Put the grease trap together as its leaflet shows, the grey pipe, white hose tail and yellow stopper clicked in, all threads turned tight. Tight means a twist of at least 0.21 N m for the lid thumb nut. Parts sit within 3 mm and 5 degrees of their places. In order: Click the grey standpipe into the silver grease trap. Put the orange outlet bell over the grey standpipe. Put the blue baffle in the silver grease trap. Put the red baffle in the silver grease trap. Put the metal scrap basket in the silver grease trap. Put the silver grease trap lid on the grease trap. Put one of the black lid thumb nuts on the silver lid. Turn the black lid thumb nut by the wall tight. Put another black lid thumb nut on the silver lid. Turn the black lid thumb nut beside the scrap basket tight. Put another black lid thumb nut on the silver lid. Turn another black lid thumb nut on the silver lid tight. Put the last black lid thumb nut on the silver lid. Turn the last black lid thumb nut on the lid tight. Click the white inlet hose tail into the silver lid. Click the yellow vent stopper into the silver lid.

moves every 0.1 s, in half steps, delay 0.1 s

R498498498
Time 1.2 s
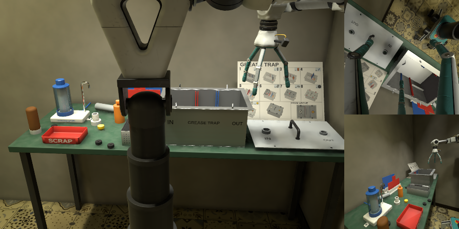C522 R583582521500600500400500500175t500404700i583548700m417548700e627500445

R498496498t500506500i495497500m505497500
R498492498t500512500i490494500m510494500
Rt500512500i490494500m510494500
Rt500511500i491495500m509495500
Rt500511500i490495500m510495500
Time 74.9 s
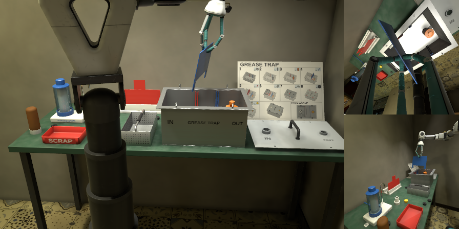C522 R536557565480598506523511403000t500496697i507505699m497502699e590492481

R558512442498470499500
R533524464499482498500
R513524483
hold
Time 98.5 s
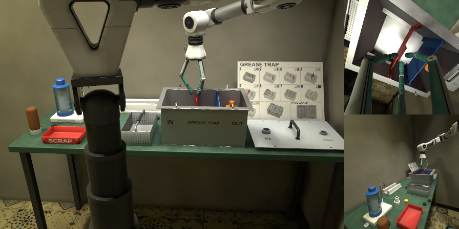C522 R522598555503600502600497492026t500480700i517510699m483510699e584498499

R368496498498500501500
R366498495
R369498494e432518591
R368498496499500502500e424514591
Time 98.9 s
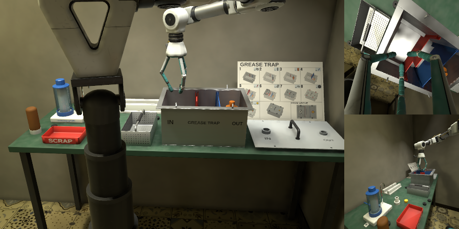C522 R501596555502600501600498492037t500475700i522512699m478512700e575501515

R368498498e419514587
R370502496499498502500e412520581
R374508495e413522573
R395530495499498504500e422530555
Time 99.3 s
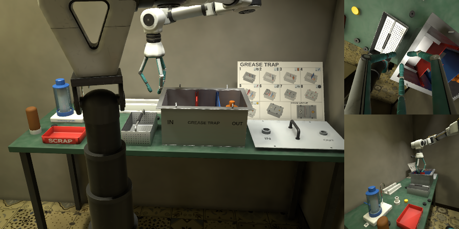C522 R478597555502600500600498492037t500475700i522512699m478512700e560504532

R420554496e437534538
R453576497
R478584496
R495576496
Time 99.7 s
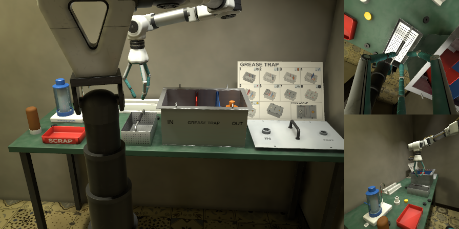C522 R463605555501600499600499493037t500475700i522512699m478512699e547510541

R501558498
R501532498
hold
hold
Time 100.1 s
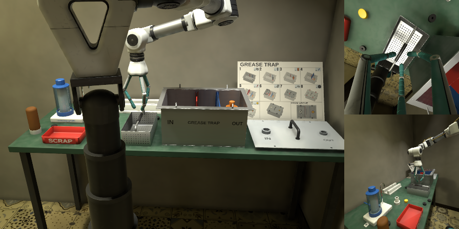C522 R462616555500600499600500493037t500475700i522512699m478512700e545515541

R499498498
hold
hold
hold
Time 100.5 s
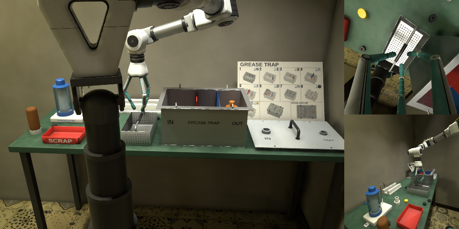C522 R462617555500600500600500493037t500475700i522512699m478512700e545516541

hold
R498498499
hold
hold
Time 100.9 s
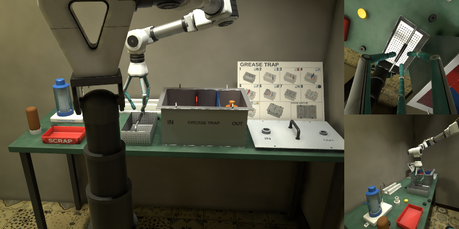C522 R462617555500600500600500493037t500475700i522512699m478512700e545516541

hold
R497512495
R498528493
R498542491
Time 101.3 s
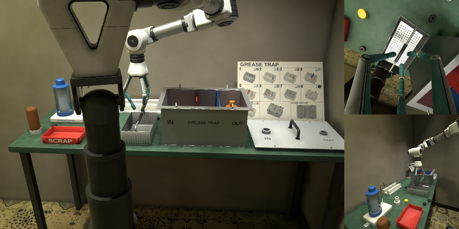C522 R462618555500600500600500493037t500475700i522512699m478512699e544517541

R498544493
R497544495
R497542497
R499540498
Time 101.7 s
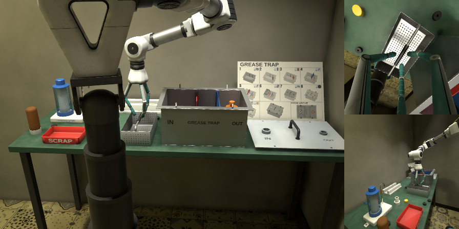C522 R462625555500600500600500493037t500475700i522512699m478512700e543520541

R499534498
R501524498
hold
hold
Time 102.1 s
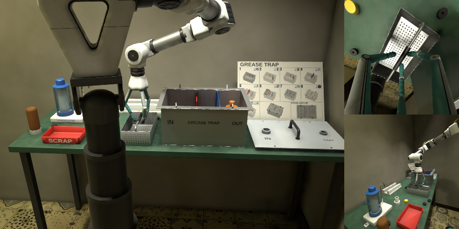C522 R462631555500600499600500493037t500475700i522512699m478512700e542523540

Rt500503500i497499500m502499500
Rt500505500i496498500m504498500
Rt500505500i496498500m504498500
Rt500505500i496497500m504498500
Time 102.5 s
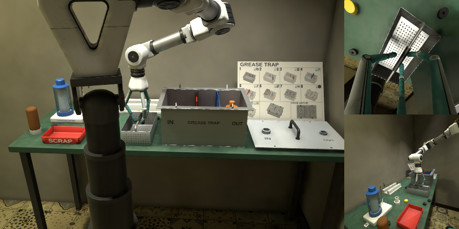C522 R462632555500600500600500493032t500478700i520511699m480511699e542523540

Rt500505500i496497500m504497500
Rt500505500i496498500m504497500
Rt500505500i496498500m504498500
Rt500505500i496498500m504498500
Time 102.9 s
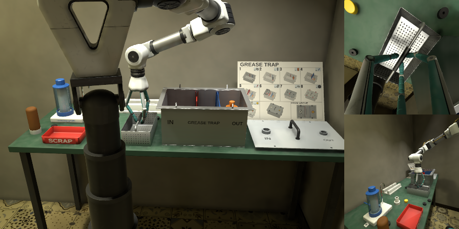C522 R462632555500600500600500493020t500485700i515508699m485508699e542523540

Rt500505500i496498500m504498500
Rt500505500i496498500m504498500
Rt500505500i496498500m504498500
Rt500505500i496497500m504498500
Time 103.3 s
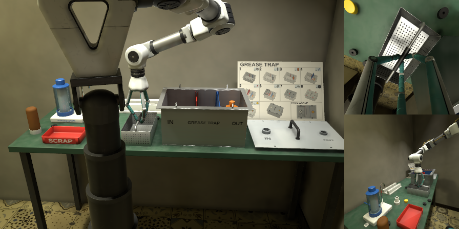C522 R462632555500600500600500493008t500491700i510506699m490506699e542523540

Rt500501500i496497500m504497500
Ri496497500m504497500
Rt500502499i499499499m501499499
Rt500509497i492495496m508495496
